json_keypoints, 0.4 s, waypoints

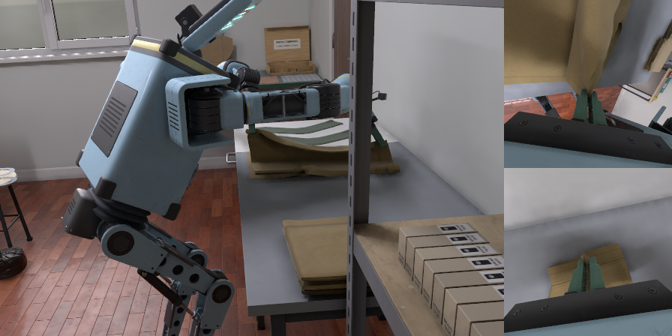R 704 -229 69, 28 -52 -81, -54 -78 32, 8. L 347 23 119, -26 -56 -79, -33 -71 62, 5. Base. Camera -410 -1437 570, 43 84 -34, 88 -47 -5
{"right": {"points": [670.5, -167.0, 166.5, 711.2, -218.4, 65.0, 696.1, -240.3, 73.9]}, "left": {"points": [377.9, 90.5, 213.1, 342.8, 14.3, 126.4, 351.0, 32.0, 111.0]}, "base": [0.0, 0.0, 0.000]}

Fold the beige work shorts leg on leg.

{"right": {"points": [662.9, -184.9, 186.5, 704.8, -232.1, 83.5, 690.1, -254.3, 91.4]}, "left": {"points": [359.2, 56.9, 251.5, 321.9, -23.1, 169.1, 330.6, -4.7, 151.6]}, "base": [-0.2, -0.2, 0.000]}
